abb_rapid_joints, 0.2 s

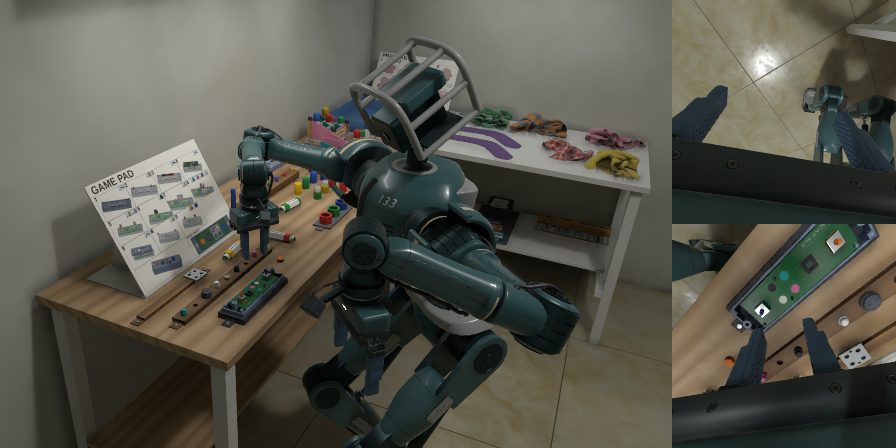R joints 94 49 -84 126 -83 96 -28, 354 -167 113, 0 -1 -100, 97 25 0, 39. L joints 149 80 -122 105 -74 113 -155, 352 432 237, 0 0 -100, 0 -100 0, 110. Torso joints 255. Base. Camera 680 1098 838, -35 -82 -44, -93 37 5
T_ROB_R: MoveAbsJ [93.9,49.4,-83.9,125.5,-82.7,96.2,-27.9], vmax, fine, tool0;
T_ROB_R: g_MoveTo 38.7;
T_ROB_L: MoveAbsJ [148.9,80.2,-122.3,104.9,-74.1,112.6,-154.8], vmax, fine, tool0;
T_ROB_L: g_MoveTo 110.0;
Set_torso [255.4];
Set_base [0.0,0.0,0.0];

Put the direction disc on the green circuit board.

T_ROB_R: MoveAbsJ [93.1,46.3,-84.9,116.6,-84.7,95.8,-17.1], vmax, fine, tool0;
Set_base [0.0,-0.1,0.0];
